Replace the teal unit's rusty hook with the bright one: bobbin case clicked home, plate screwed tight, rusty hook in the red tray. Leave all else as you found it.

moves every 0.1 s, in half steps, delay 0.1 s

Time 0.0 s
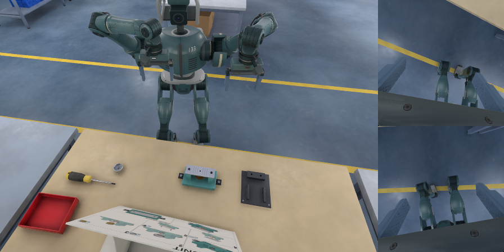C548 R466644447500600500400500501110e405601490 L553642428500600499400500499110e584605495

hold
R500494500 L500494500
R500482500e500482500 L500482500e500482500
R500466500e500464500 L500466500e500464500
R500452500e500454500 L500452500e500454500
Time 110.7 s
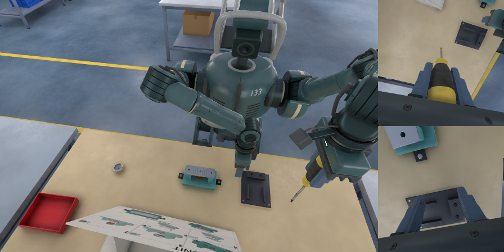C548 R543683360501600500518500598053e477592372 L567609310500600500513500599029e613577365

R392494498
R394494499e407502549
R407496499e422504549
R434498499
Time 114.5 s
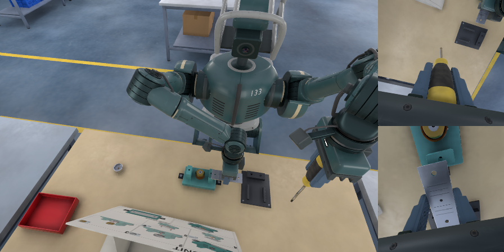C548 R539685351500600500518500598039e477597369 L567609310500600500513500599029e613577365

R600518469
R586522474
R567528479
R539534487
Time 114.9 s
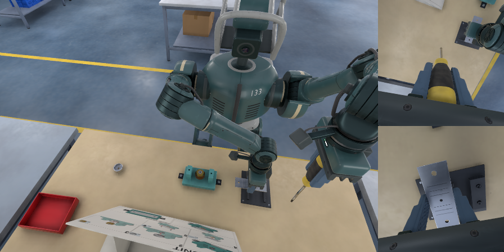C548 R559690345500600500518500598039e495604364 L567609310500600500513500599029e613577365

R518532493
R505520496
hold
hold
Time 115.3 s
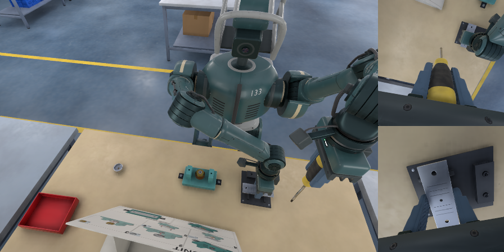C548 R563696344500600500518500598039e498608363 L567609310500600500513500599029e613577365

hold
hold
R497506500
R498514499
R500518500
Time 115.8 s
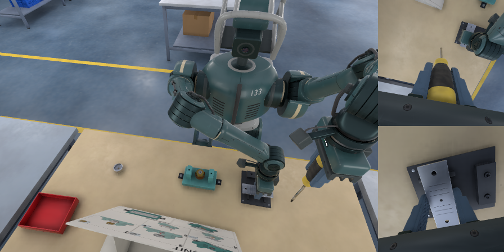C548 R563697344500600500518500598039e498608362 L567609310500600500513500599029e613577365

R502516501
R502510501
R500504500500500500513
hold
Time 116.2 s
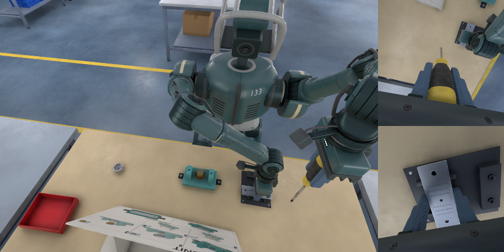C548 R563700344500600500518500598044e498610362 L567609310500600500513500599029e613577365

hold
hold
R500498500
R500486500
R499472502e497480508
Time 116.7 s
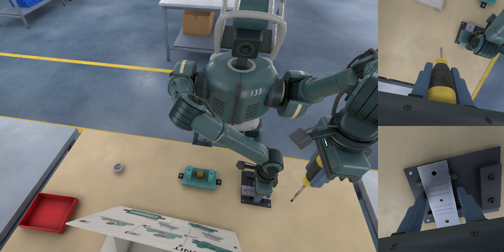C548 R563699344500600500518500598052e498609362 L567609310500600500513500599029e613577365

R495462504
R484456505500500500492
R456462513
R429472523
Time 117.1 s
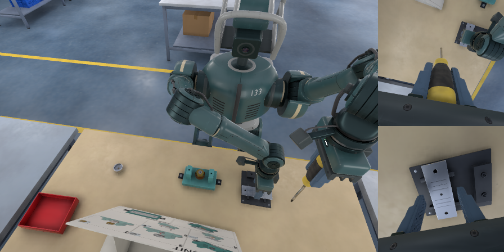C548 R560691344500600500518500598044e493603364 L567609310500600500513500599029e613577365

R410478528
R403480531
R400482531e409470537
R398482532502502501500e408472544
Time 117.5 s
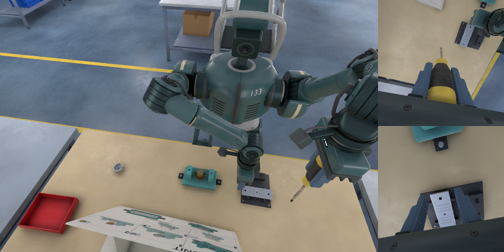C548 R541686350500600500518500598044e473596370 L567609310500600500513500599029e613577365

R399482530e407480549
R400482531e408488554
R410484528e416494555
R421488524e428498551
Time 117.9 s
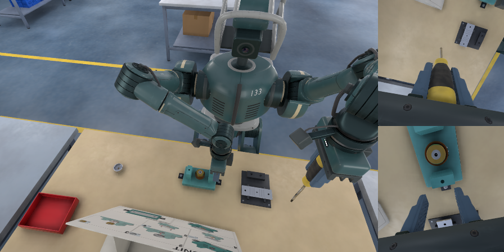C548 R522683356500600500519500598044e459593379 L567609310500600500513500599029e613577365

R448498517
R471508509
hold
R497502500
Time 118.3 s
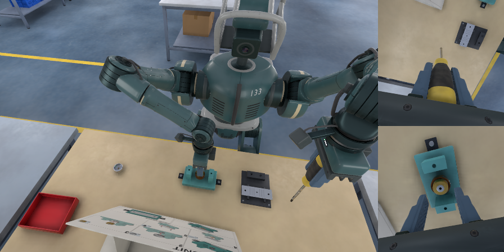C548 R510682360500600500519500598044e447594386 L567609310500600500513500599029e613577365

R500500500500500500500
hold
R500504500
R500514500
R500528500
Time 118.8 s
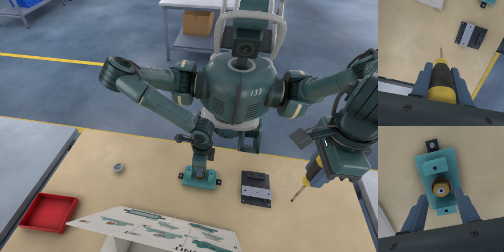C548 R510683360500600500519500598044e447594386 L567609310500600500513500599029e613577365

R500536500
R500532500
R499520502
hold
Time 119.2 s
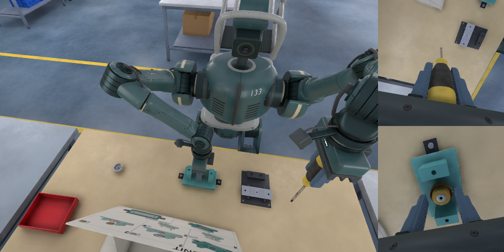C548 R510690360500600500519500598044e448597383 L567609310500600500513500599029e613577365

hold
R501500498500498500460
R501500498500498500460
R500500500500500500462
